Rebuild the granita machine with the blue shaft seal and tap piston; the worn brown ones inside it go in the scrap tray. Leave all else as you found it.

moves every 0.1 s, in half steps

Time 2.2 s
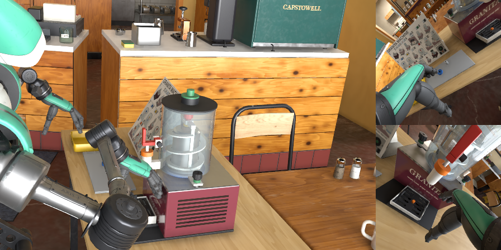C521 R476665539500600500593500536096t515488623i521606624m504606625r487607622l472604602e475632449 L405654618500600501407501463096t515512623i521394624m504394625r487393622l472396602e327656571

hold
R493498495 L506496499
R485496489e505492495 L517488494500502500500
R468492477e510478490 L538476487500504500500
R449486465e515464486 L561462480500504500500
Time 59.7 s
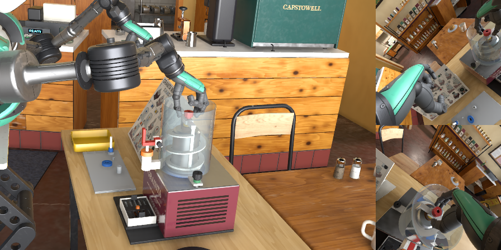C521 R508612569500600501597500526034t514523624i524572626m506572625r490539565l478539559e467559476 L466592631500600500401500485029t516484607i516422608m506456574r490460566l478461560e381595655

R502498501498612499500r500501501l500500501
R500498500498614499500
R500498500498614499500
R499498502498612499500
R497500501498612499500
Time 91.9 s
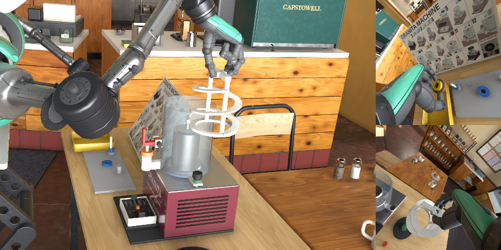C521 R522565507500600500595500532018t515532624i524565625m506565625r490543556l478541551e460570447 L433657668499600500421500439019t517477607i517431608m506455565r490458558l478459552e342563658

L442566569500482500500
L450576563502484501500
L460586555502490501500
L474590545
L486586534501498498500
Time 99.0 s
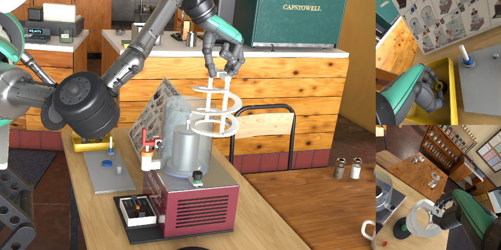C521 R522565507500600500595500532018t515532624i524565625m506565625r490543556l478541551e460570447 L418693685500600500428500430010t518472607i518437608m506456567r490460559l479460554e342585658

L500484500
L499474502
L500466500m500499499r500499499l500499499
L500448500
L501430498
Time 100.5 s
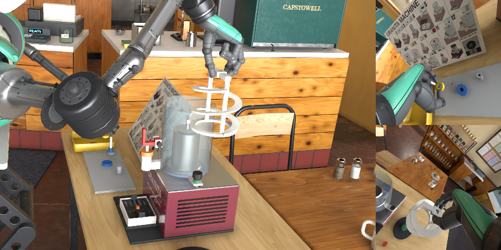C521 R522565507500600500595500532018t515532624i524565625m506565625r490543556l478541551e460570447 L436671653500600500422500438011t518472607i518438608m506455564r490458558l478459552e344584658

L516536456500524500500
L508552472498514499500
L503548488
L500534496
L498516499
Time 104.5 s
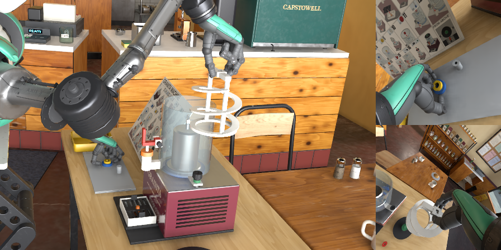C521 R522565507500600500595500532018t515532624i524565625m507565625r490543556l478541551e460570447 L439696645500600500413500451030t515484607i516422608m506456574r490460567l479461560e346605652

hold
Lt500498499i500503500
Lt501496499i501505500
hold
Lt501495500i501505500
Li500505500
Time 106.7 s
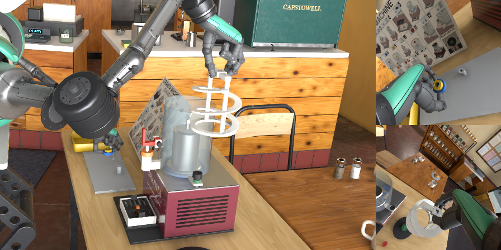C521 R522565507500600500595500532018t515532624i524565625m507565625r490543556l478541551e460570447 L440681645500600500413500451020t517478607i517431608m506455565r490459558l478459553e345595656

L523402467500512500500
L531402458500514500500
L535404456499516502500
L536404454499516502500
L536404454500516500500
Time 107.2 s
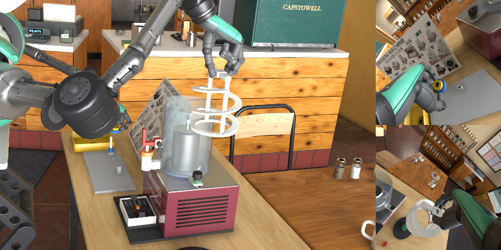C521 R522565507500600500595500532018t515532624i524565625m507565625r490543556l478541551e460570447 L447658635500600500408500461020t517478607i517431608m506455564r490458557l478459552e348590658

L536404452500516500500
Rt505524491 L537402453500516500500e545522500
L536404454500516500500
L537404453500516500500
L536404452500516500500
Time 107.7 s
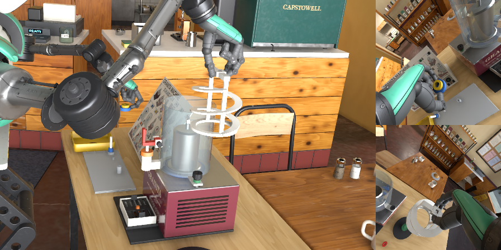C521 R522565507500600500595500532018t517532624i524565625m507565625r490543556l478541551e460570447 L458629621500600500403500476020t517478607i517431608m506455564r490458557l478459552e361597657

L536404452500516500500
Rt502525490 L541408450500516500500
L547414445500518500500
L556428438500518500500
L565442435500516500500
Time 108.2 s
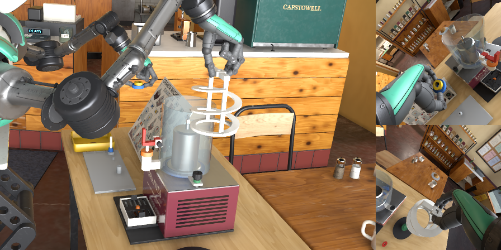C521 R522565507500600500595500532018t516532624i524565625m507565625r490543556l478541551e460570447 L470606607500600500400500492020t517478607i517431608m506455564r490458557l478459552e387600651

L576458430500516500500
L579472427501518498500
L582486427501516498500
L582492427499516497500
L585496426499516497500
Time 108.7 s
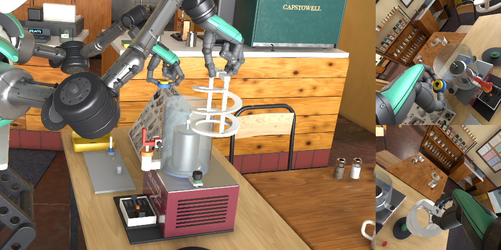C521 R522565507500600500595500532018t516532624i524565625m507565625r490543556l478541551e460570447 L491599588499600501400499507020t517478607i517431608m506455564r490458557l478459552e412595635

L583498429499514497500
Rt501524491 L573508437499512497500
L558524449499512497500
L534546472
L514558492
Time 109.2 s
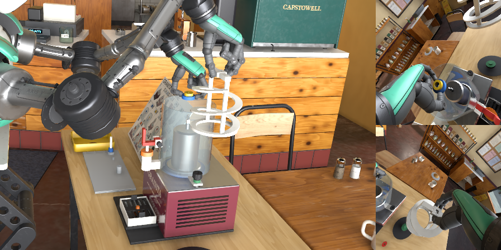C521 R522565506500600500595500532018t515532624i524565625m507565625r490543556l478541551e460570447 L509604572499600501402499519020t517478607i517431608m506455564r490458557l478459552e423592621

L503554502e487524509
L501538503
L499520502498500499500
hold
hold
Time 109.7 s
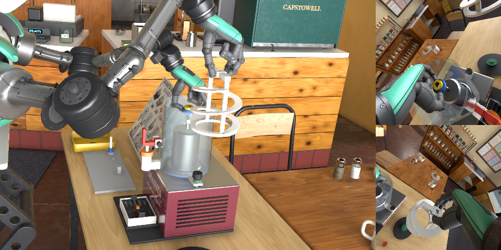C521 R522565507500600500595500532018t515532624i524565625m507565625r490543556l478541551e460570447 L509612573500600500402500519020t517478607i517431608m506455564r490458557l478459552e421596622

hold
hold
hold
hold
L500508500
L499516502
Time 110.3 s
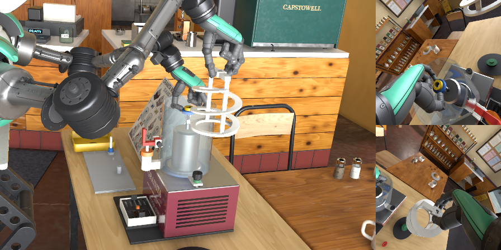C521 R522565507500600500595500532018t515532624i524565625m507565625r490543556l478541551e460570447 L509614573500600500402500519020t517478607i517431608m506455564r490458557l478459552e421597622

L499524502
L499528502
L500528500
L498524499
L498520499
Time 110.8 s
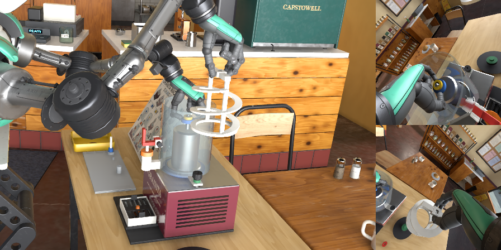C521 R522565507500600500595500532018t515532624i524565625m507565625r490543556l478541551e460570447 L509621573500600500402500519019t517477607i517430608m506455564r490458557l478459552e419600622

L499518502
L499518502
L498518499
L498516499
L500512500t499498499i500504499
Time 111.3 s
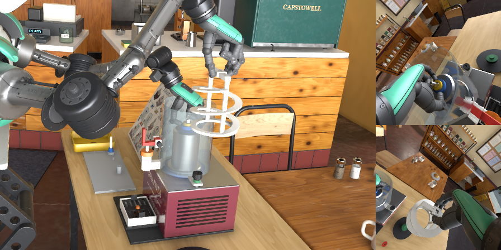C521 R522565507500600500595500532018t515532624i524565625m507565625r490543556l478541551e460570447 L509625573500600500402500519019t517477607i517430608m506455564r490458557l478459552e418602622

Lt500499500i500501500
Lt500501500i500499500
Lt500502500i500499500
Lt500503500i500498500
Lt500503500i500498500
Lt499505501i499494500m500500502r500500501l500500501
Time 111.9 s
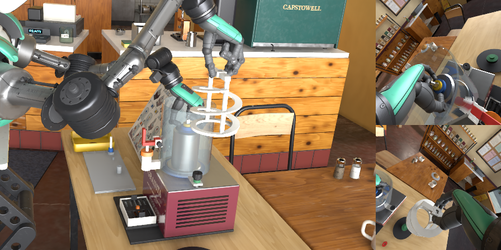C521 R522565507500600500595500532018t515532624i524565625m507565625r490543556l478541551e460570447 L509626573500600500402500519024t517480607i517428608m506455564r490458557l478459552e418603622

Lt499504500i499492499m500501505r500500502l500500503
Li499493500m500501507r500503504l500500503
Lm500500506r500502506l501502505
Li500501500m500500505l500501502
Lr500499503l500500502
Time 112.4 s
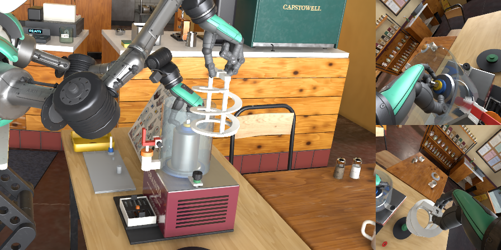C521 R522565507500600500595500532018t515532624i524565625m507565625r490543556l478541551e460570447 L509626573500600500402500519030t516484607i516421607m506456573r490460564l478460557e418603622

Lr500500502l500500502
Lr500500502l501501502
Ll501501502
L498498499m500500501
L498486499
L499470502
L499444502
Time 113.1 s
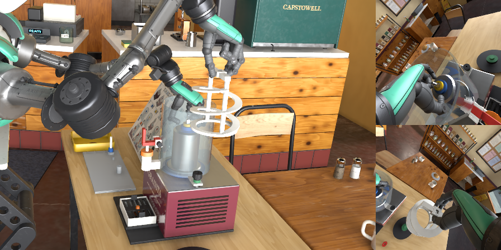C521 R522565507500600500595500532018t515532624i524565625m507565625r490543556l478541551e460570447 L509624573500600500402500519030t516484607i516422607m506457574r490460566l479461560e419602622

L500420500
L500402500
R499498502 L494398506500498500500
R496498514 L475416529500490500500e502460520
R492496531t502525490i498487496 L453444555500480500500
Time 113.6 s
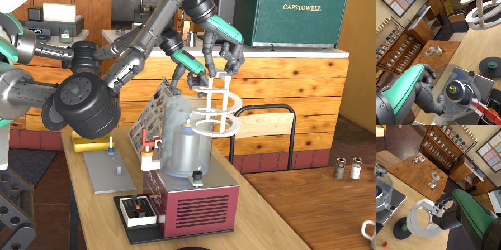C521 R522565507500600500595500532018t515532624i524565625m507565625r490543556l478541551e460570448 L507599575500600500401500516030t516484607i516422607m506457574r490460566l479461560e422591623

R484496559 L439474577499474502500
R481494583 L432494585499472502500
R477496599 L426508586500472500500
R476494608501500498500 L425514585501472498500
R475494610e521490575 L425522580502476494500
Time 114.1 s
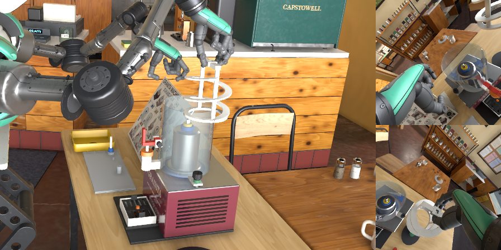C521 R517564530500600500595500532018t515532624i523565625m507565625r490543556l478541551e465567461 L489597596502600500400502490030t516484607i516422607m506457575r490460566l479461560e408595639

R473494609e518488580 L423526579503480492500
R473494609501500498500e512484579 L422528578503480492500
R473496609e507482583 L423532577502480494500
R477494604e501482577 L429526571503482492500
R477504592501500498500e498490570 L436526563502484494500e392482540
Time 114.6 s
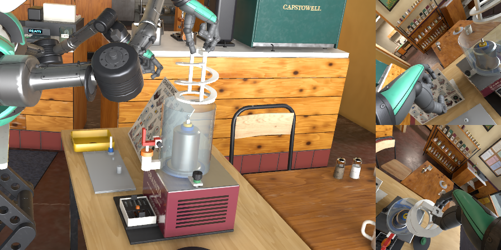C521 R511563556501600501595499533018t515532624i523565625m507565625r490543556l478541551e468562483 L471603615510599503404510474030t516484607i516422607m506457575r490460566l479461560e380598654

R485524561 L453522544500488496500
R492538531 L473506528
R500558507 L486506510500498500500
R501558498503500499500
R501558498 L501500498
